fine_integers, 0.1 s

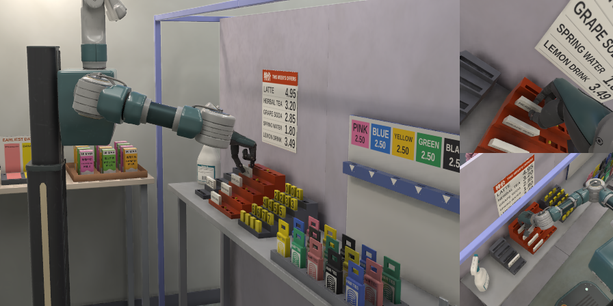R 529 150 123, 14 2 -99, 97 18 15, 4, tips 15 34 124, 16 60 125, 7 45 62, -11 43 56, -22 42 51. Base. Camera 219 -1996 519, 12 98 -16, 99 -12 0
52868,15009,12257,19397,23400,1670,396,1542,3365,12393,1593,5984,12517,675,4537,6242,-1056,4271,5581,-2186,4152,5098,0,0,0

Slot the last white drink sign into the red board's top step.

52817,15074,12333,19285,23261,1987,795,1542,3065,12392,1493,6285,12517,675,4537,6443,-1055,4171,5781,-2086,3952,5398,-4,-15,2
